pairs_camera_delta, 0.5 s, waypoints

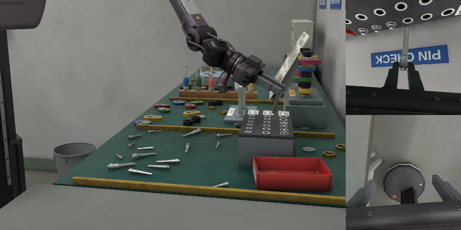R -486 118 858, 1 97 23, -99 4 -12, 110. L 291 -73 1234, 80 52 -30, 51 -34 79, 17. Base. Camera 1311, -1 -97 -23

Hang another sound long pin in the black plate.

R: position x=+0 y=+0 z=+0 | L: position x=+26 y=+13 z=+8 rotation rx=-11.2 ry=-2.1 rz=-3.6 grip=-17 | base forward=+0 left=+0 turn_left=+0.0
